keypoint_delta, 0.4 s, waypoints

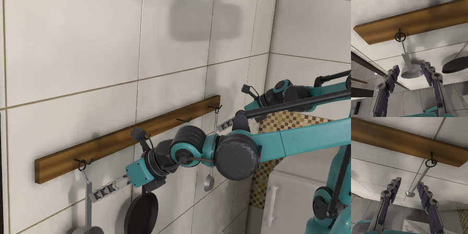R 217 434 1530, -69 62 37, 48 0 88, 48. L -126 443 933, -68 61 39, 49 0 87, 60. Camera 1949, 2 26 96, 100 -8 0

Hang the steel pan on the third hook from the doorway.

R519529534482470514486471512 L497514495494490503494489503
